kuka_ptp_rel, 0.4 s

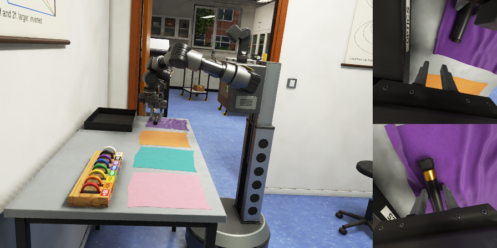R joints 106 2 -122 90 -58 16 92, 530 -51 21, 0 0 -100, -100 7 0, 36. L joints 108 5 -117 79 -68 22 71, 582 82 76, 0 0 -100, -100 5 0, 28. Torso joints 688. Base. Camera 546 1766 464, -11 -96 -25, -99 9 9

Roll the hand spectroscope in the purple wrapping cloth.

R: PTP_REL {A1 2.81, A2 2.29, A3 0.62, A4 0.53, A5 -1.51, A6 2.94, A7 -2.50}
L: PTP_REL {A1 -0.70, A2 -1.38, A3 0.10, A4 -0.92, A5 0.16, A6 -0.68, A7 0.65}
